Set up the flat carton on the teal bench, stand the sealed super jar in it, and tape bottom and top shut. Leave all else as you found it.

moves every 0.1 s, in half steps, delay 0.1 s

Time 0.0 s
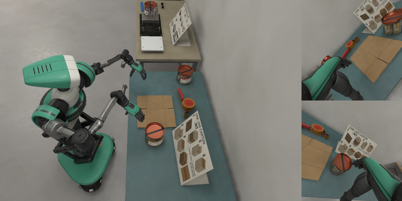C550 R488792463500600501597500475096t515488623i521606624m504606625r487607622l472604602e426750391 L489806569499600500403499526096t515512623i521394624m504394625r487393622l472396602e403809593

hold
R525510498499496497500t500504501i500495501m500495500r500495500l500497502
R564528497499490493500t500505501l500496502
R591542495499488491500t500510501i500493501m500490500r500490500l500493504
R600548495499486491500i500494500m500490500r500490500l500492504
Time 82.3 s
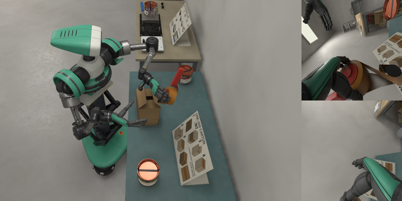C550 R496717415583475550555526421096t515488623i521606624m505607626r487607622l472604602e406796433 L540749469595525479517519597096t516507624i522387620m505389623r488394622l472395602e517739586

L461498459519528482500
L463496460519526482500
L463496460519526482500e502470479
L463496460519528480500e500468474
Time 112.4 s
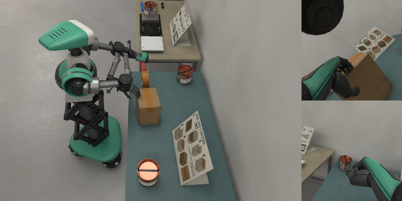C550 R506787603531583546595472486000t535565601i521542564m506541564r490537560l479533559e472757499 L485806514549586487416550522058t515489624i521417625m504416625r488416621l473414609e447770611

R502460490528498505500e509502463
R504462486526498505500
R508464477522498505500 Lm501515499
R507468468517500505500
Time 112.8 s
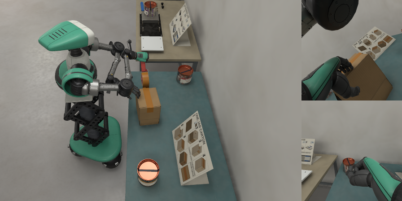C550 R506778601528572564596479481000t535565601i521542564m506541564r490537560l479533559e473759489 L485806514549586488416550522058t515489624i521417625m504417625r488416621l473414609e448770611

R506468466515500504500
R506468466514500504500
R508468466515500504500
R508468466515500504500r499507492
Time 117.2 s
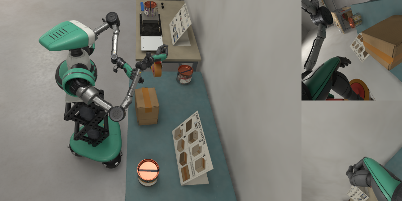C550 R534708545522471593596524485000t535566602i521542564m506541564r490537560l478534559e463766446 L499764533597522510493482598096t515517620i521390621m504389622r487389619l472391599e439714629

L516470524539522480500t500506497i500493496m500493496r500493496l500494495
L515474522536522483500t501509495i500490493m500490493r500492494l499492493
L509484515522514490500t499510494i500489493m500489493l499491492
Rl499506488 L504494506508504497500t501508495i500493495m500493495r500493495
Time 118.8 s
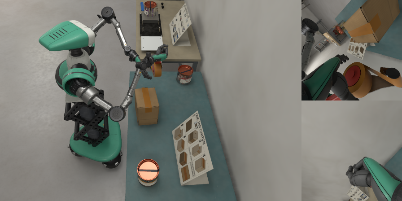C550 R534708545522471593596524485000t534565602i521542564m506541564r490537560l478534559e463765446 L521758544600507495508459591096t515531612i521376612m504376613r487375610l471379589e434710633

L514500502
L504500500
hold
L497498501
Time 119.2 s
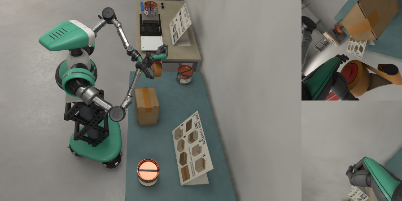C550 R534708545522471593596524485000t535565602i521542564m506541564r490537560l478534559e463766446 L523758544600507494508459591096t515531612i521376612m504376613r487375610l471379589e434710633

Rr499506491 Lt500497501i500503502m500503502r500503502l501503503
Lt500495503i500506504m500505504r500505504l501505505
Lm500505504
Li500505504m500505504r500504504l500505504
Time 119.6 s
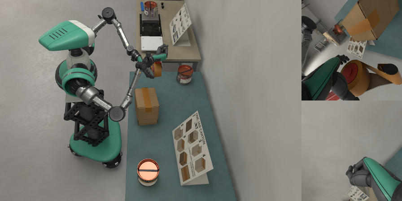C550 R534708545522471593596524485000t535565602i521542564m506541564r490537560l478534559e463766446 L523758544600507494508459591096t515526615i521382616m504380617r487380613l472384593e434710633

Li500504503m500505504r500505504l500505504
Lt500499500i500504503m500505503r500506504l500505504
Lt500497501i500506503m500501500r500507504l500505504
Lt500496502i500506503r500506503l500505504
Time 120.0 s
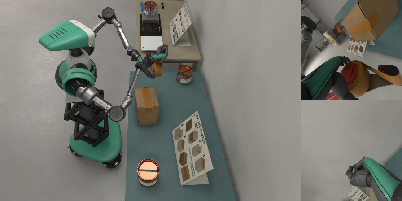C550 R534708545522471593596524485000t535565602i521542564m506541564r490537560l478534559e463766446 L523758544600507494508459591096t515524616i521386619m504384620r487386618l472390598e434710633

L500498500t500496503i500501500r500506503l500505503
Lt500496503i500499500r500505503l500505503
Lt500496502r500504502l500504503
Lt501496502r500499500
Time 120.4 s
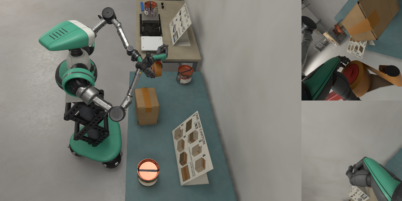C550 R534708545522471593596524485000t535565602i521542564m506541564r490537560l478534559e463766446 L523758544600507494508459591096t515519619i522385620m504383619r487391621l472396602e434710633

Lt501495503r500499499
Ll500501501
Lt500495502l500501501
Lt500494502
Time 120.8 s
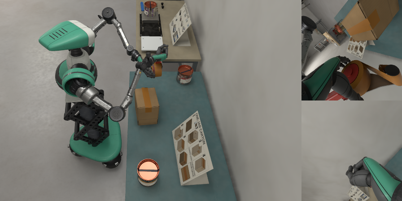C550 R534708545522471593596524485000t535565602i521542564m506541564r490537560l478534559e463766446 L523758544600507494508459591096t515514622i522385619m504383619r487389620l472398603e434710633

Rt500501500 Ll500504502
Ll500502501
Ll500499500
Rt499500500
Rr500506491 Ll500501500
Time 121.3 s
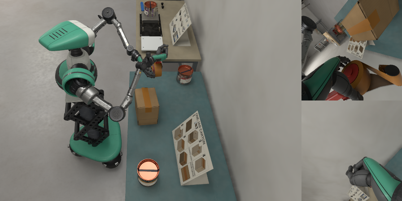C550 R534708545522471593596524485000t535565602i521542564m506541564r490537560l478534559e463766446 L523758544600507494508459591096t516510624i521385619m504383619r487389620l472399604e434710633

Lt500503499i500503501l500502501
Lt500497501i499507503m500502501r500501500l500493496
hold
Lt500495501
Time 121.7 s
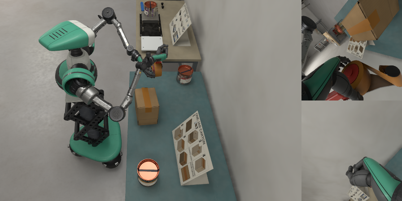C550 R534708545522471593596524485000t534565602i521542564m506541564r490537560l478534559e463766446 L523758544600507494508459591096t516508624i521388621m504385620r487390620l472396602e434710633

Rt500501499 Lt500495501i500506502m500502500l500498499
Lt499495501i500506502m500502500
Lt499494501i500506502
Rr499506491 Lt500494501i500506502m500501501
Lt500493501i500506502m500501501
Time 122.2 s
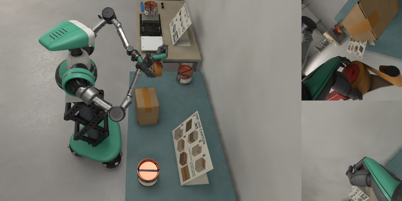C550 R534708545522471593596523485000t535565602i521542564m506541564r490537560l478534559e463766446 L523758544600507494508459591096t516503625i521391622m504387620r487390620l472394601e434710633

Rt499501499 Lt500490502i500510504m500505503r500501500l500502501
Lt499489502i500511504m500506502l500503502
Rl499505488 Lt499488502i500511504m500505502l500503502
Rt500500501i500499500r500501499l500502497 Lt499488501i500510503m500504501
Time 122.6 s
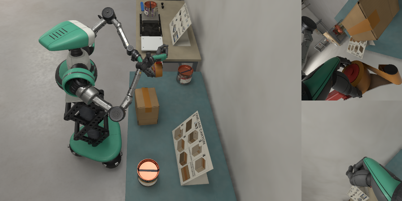C550 R534708545521471593596523485000t534566601i521542564m506540564r490537560l477533558e463766445 L523758544600507494509459591089t516498627i521396624m504392623r487391620l472397603e434710633

Rt500494507i499494512m500499504r500500499 Lt500487501i500510503
Rt498475519i500500540m500499522r500496509l501501501 Lt500486500i500511503m500504502l500502501
Rt490451523i501529559m499526552r499511542l501501521 Lt500487500i500510503m500504502
Rt485441515i500567548m498559555r497548559l497524544 Lt500486498i500511502m500506503l500502501
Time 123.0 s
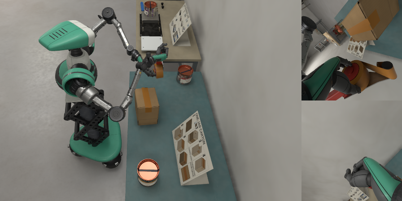C550 R534708545521471593596523485000t534540620i521541603m505540590r490533575l477532565e463766446 L523758544600507494508459591070t516485627i521404627m504396625r487391620l472399604e434710633

Rt483451504i500564522m499558536r498565548l492559542 Lt500490498i499509501m500505502l500503501
Rt488469497i501537499m500537509r499559518l494564521 Lt501476492i499523497m500522499l500505503
Rt494485496i500511497m500519499r500530500l498542501 Li500521495m500521498r500501500l500509504
Rr500513498l502518495 Lt501484494i500516496l500512504
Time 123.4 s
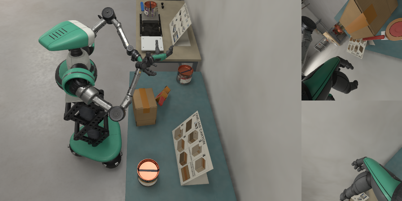C550 R534708545522471593596525485096t516491624i521605624m504600625r488602623l471596606e463765446 L523758544600507494508459591026t517462621i520428626m504416625r487391620l472404607e434710633

Rt499497499m500507500 Lt501487495i500513496m500513498l500516503
Rl500505497 Lt501489496i500510498m500510499l500517501
Lt498517506i501496502m500500501r500507502l500501500
R499500497 Lt498516508i501496503m500501502r500510502l500500499
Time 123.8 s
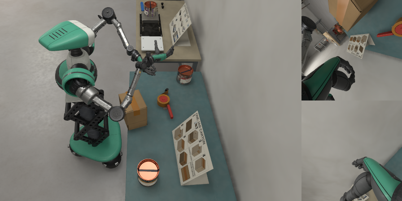C550 R534708545522472593596525485096t515488623i521606624m504607625r488607622l472601604e463765446 L523758544600507494508459591006t517454618i521438623m504427624r487394620l472422610e434710633

R492510468 Lt498514506i500498502m500502501l500503499
R483520432 Li500503501r500506500l500504500
R478526408 Lt500498500i500504500m500505500r500505500l500506500
R476528403e426480408 Li500505500m500504500r500505500l500506500
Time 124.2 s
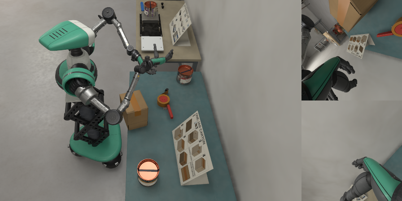C550 R532712533523472593596525484096t515488623i521606624m504607625r488607622l472601604e455766435 L523758544600507494508459591019t515467624i521437626m504430625r488404621l472424609e434710633

R475528405 Li500506500m500504500r500506500l500505500
R478526410 Lt500498500i500505500m500504500r500505500l500505500
R484518441 Li500506500m500504500r500505500l500505500
R492506477 Lt500498500i500506500m500504500r500505500l500505500
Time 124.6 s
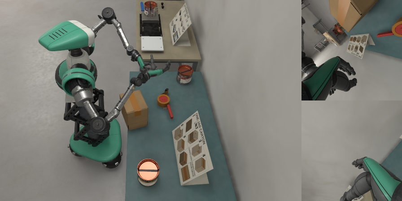C550 R527717515523472593596525484096t515488623i521606624m504607625r488607622l472601604e439759418 L522757544600507494508459591011t515465624i521443626m504435625r488411621l472431609e434710633

Lt500498500i500506500m500504500r500505500l500505500
Lt500497500m500504500r500505500l500505500
Lm500504500r500505500l500505500
Lt499497500m500504500r500505500l500505500
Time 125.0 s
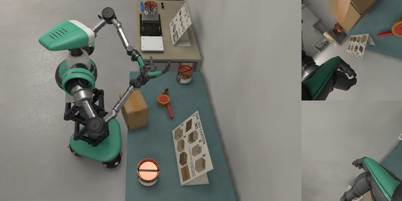C550 R527717515522472593596525485096t515488623i521606624m504607625r488607622l472601604e438758418 L523758544600507494508459591002t516462624i521449626m504440625r488418621l472438609e434710633

R501502498499500502500t500501501i500499501m500498500r500499500 L498500499t499503500i500497500m500502500r500513501l500502500
R522518483490506502500 L504512500490492509500t500506500i500488501m500498500r500517501l500498500
R552540464476514505500l500502499 L515528500476480520500t500502500i500495500m500501500r500519500l500501500
R565558454468514508500t500504501i500499500r500499500 L520536498469472526500t500505500i500492499m500496500r500509499l500496500
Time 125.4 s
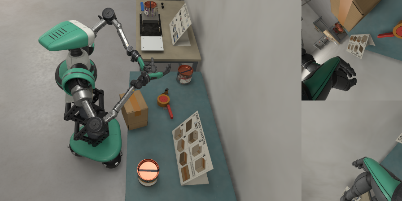C550 R532722511527480594594525478096t515489623i521603625m504605625r488606622l472601604e438756417 L524761544599514500504467594010t515465624i521441626m504441625r488434622l472439609e436713632

R560568452467510510500t500501500m500499500r500500499l500501500 L520536498467470525500t500501500i500499499m500499500r500505499l500498500
R548578453467502512500t500501501i501500500m500498500r500498500 L520536498467470525500t500507500i500492500m500493500r500495500l500492500
R536584457466496514500t500501500i500502499m500499500r500499500 L520536500467470525500t500502500i500498500m500498500r500499500l500498500
R522588464469488513500t500504501i500504499r500497500l500499501 L519536502467472525500t500507500i500493500m500494500r500494500l500494500
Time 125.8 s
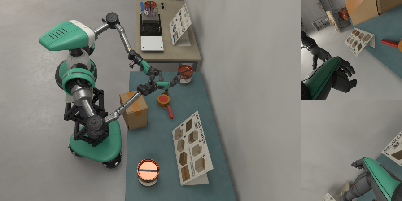C550 R543739501530505595592527470096t515490624i521599626m504604625r488604622l472602604e438753416 L528770544592535516486490599019t515470624i521436625m504436625r488435622l472433609e442721630

R512590468469480511500t500510502i500501500m500499500r500496500l500498501 L519536502467472525500t500501500i500499500m500499500r500499500l500499500
R499592471474472511500t500502500i500501499m500496500r500497500l499500500 L522536501467472525500t500506500i500494500m500494500r500494500l500494500e518524484
R487588475480466507500t500504501i500499500m500498500r500497500l500498501 L522536501467470525500t500501500i500499500m500499500r500499500l500499500e518524484
R475584478487460501500t500496499i500501499r500499500 L521536502467470525500t500507500i500494500m500494500r500494500l500494500
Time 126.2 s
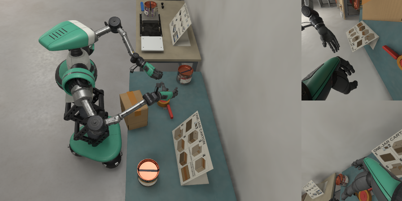C550 R543760495510525596594529483089t515496625i521600626m504601625r488600622l472599605e438755417 L532779545579557524465509593028t515474624i521432625m504432625r487431622l472429609e446727626

R465580481491456496500t500499500i500499500m500499500r500497500l500499501 L521536502469472526500t500501500i500499500m500499500r500499500l500499500
R456570481498456488500t500507501i500494501m500496500 L523532503467472525500t500506500i500494500m500494500r500494500l500494500
R447568482505454483500t500500499i500496500r500497500l500499500 L522536505467470525500t500501500i500499500m500499500r500499500l500499500
R443562480511454479500t500499499m500496500 L522536505467472525500t500507500i500494500m500494500r500494500l500494500
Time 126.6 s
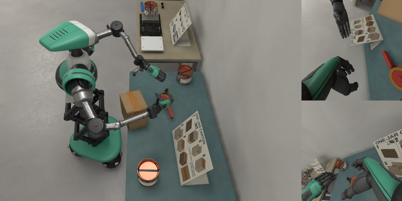C550 R532776491480527594597522514082t515500626i521596626m504598625r488597622l472597606e436763418 L536788546561576523443521580036t515479624i521427625m504427625r487427622l472425609e449734623

R441554479516458472500t500496499i500502499m500499500r500498500l500499501 L523536503467472525500t500501500i500499500m500499500r500499500l500499500
R442548477523464466500t500510501i500495501m500496500 L523538503467472525500t500506500i500494500m500494500r500494500l500494500
R443542476526468463500t500503500i500497500r500498500l500499501e484560528 L522538505467470525500t500501500i500499500m500499500r500499500l500499500
R444538474529474462500t500504500i500497500m500499500e482572538 L523538508467470525500t500506500i500494500m500494500r500494500l500494500
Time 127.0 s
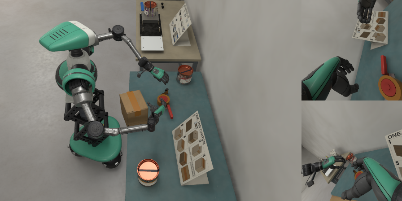C550 R519786485461520590591495541076t515503625i521593626m504594625r488595622l472596606e433775422 L540797546540591513423525559045t514483624i521423625m504423625r487423622l472420609e451740620

R444538474531480459500t500495499i500502499m500499500l500501500e479578545 L523536508467472525500t501501500i500499500m500499500r500499500l500497500
R446540475531486459500t500499500i500501500r500498500l500498501e478578551 L523542508467472525500t501506500i500494500m500494500r500494500l500495500
R448534474533492458500t500507501i500496501m500497500r500498500e480572557 L524536506468472523500t500510500i500490500m500490500r500490500l501494500
R450534474533498458500t500502500i500498500e480558552 L515524506480480517500t500516500i500485500m500485500r500485500l500490498
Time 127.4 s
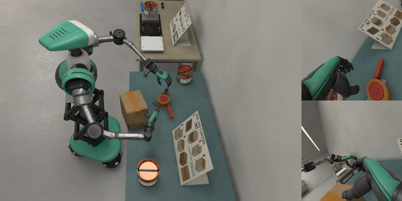C550 R506794478458510590578453542073t515504625i521592626m504592625r488593622l472594607e428790432 L545806547519598495408520533062t515491625i521414626m504414625r487414622l473412609e452746616

R450536474533502458500t500504500i500497500r500498500l500498501 L504510502t500518500i500483500m500483500r500483500l500488496
R450534474531506457500t500495499i500503499r500499500l500499500 Lt500517499i500487500m500483500r500483500l500487494
R451534477530510461500t500499500i501500500m500499500 Lt500517495i500484495m500483497r500483497l499482490
R469522487520508474500t500510500i500494500m500496500 Lt500517493i500486494m500485495r500488495l499483489
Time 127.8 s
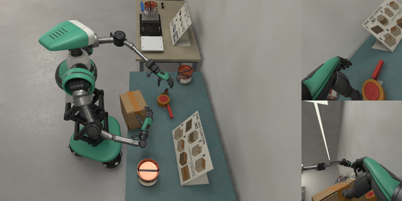C550 R496801473466501594562425523074t515502625i521592626m504591625r488592622l473590609e423799440 L545807547518598494407519532096t515514622i521394624m504392624r487392621l472395602e452747615

R488508497509502489500t500499500i500499500m499500500 Lt505517490i500483489m500486492r500483489l499483487
Rt500506500i500496500m500498500l499503499 Lt504514492i500484490m500486491l499488490
Rt500495499i500503500m500502500 Lt498509494i500489492m500490493r500489493
Rm500501500 Lt497504497i500495495l499496496
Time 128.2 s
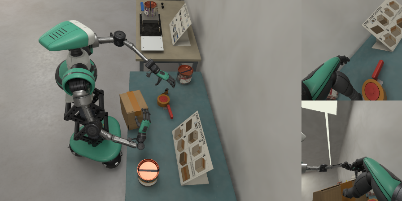C550 R496802473467500594560423521067t515507625i521588626m504589625r488592622l473590609e423800441 L545807547518598494407519532096t518530614i521378614m504378615r487377611l471381591e452747615

L500498500i500498498
R500502500 L500502500e499510502
R500514500e503526519 L500514500e496548505
R500530500e506552537 L500532500e495590507
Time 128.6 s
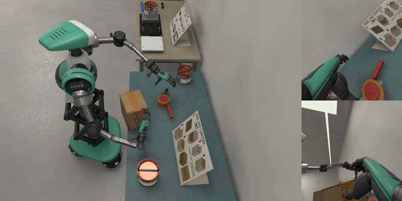C550 R496803473466500594560423522073t515503624i521591626m504591625r488592622l473591609e423802443 L545808547518598494407519532096t516531612i521376612m504376614r487375610l471380589e452751615

R502544501499500502500e509564541 L502548501e494608504
R502554501e510564537 L504556502e494610499
R502550501e510558528 L502550501e494598498
R500544500e508554523 L499542497e496586498
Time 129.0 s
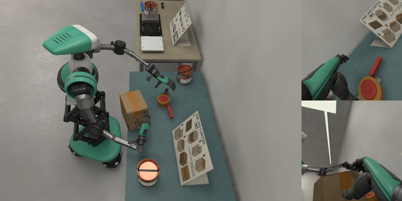C550 R496814473466500594561424522073t515503624i521591626m504591625r488592622l473591609e425815451 L545820547517598494407518532096t516531612i521376612m504376614r487375610l471380589e451774615

R498538499e505552519 L498536499e499578497
R500536500e505552519 L500536500e499578497
R500532500e505554519 L502532501e498582495
R500524500e504556521 L500522500e499580493
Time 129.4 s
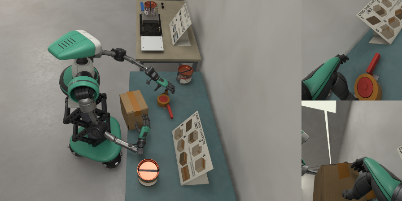C550 R496823473466500594561424522073t515503624i521591626m504591625r488592622l473591609e426826455 L545828547517598494407518532096t516531612i521376612m504376614r487375610l471380589e451791614

R500510500501500498500e505534519 L500506500499500497500e496558490
R498498499e504510510 Le495526491
hold
hold
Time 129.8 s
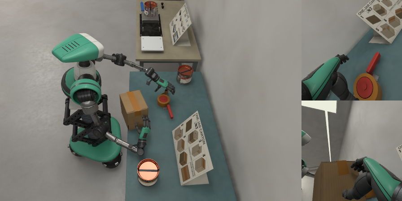C550 R496823473466500594560423522073t515503624i521591626m504591625r488592622l473591609e427831458 L545828547519598494407520532096t516531612i521376612m504376614r487375610l471380589e450799613

hold
L496532500t499500500i500501500r500501500
L492562503499498502500t499499501r500501501l500501501
L490574504t500497502i500503501m500501500
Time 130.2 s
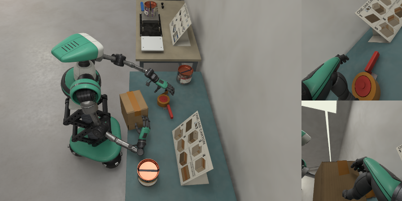C550 R496823473466500594560423522073t515503624i521591626m504591625r488592622l473591609e427831458 L544835547518598494407519531096t515531612i521377613m504376614r487376610l471380589e448801613

L490572504t500498501i500501501m500501501r500501501
L490566502t500497501
L493558501t500494503i500502501m500502501
L496546500t500491505i500504502m500503501
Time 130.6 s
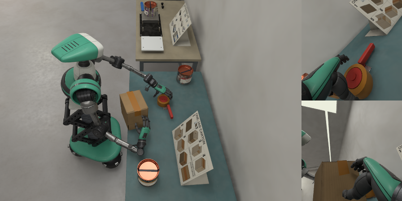C550 R496823473466500594560423522073t515503624i521591626m504591625r488592622l473591609e427831458 L542849548518598494407519531096t515527614i521379614m504377615r487377611l471381590e445807612

L497534501
L500518500
Lt500508496i500496499m500498500
Lt500509495i500496498
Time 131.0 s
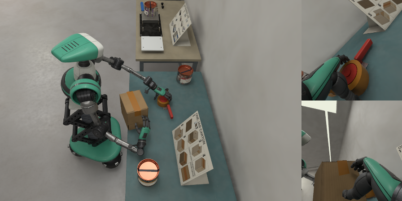C550 R496823473466500594560423522073t515503624i521591626m504591625r488592622l473591609e427831458 L542854548518598494407519531096t515524616i521379614m504378615r487377611l471381590e444808611

hold
hold
hold
L501500503
hold
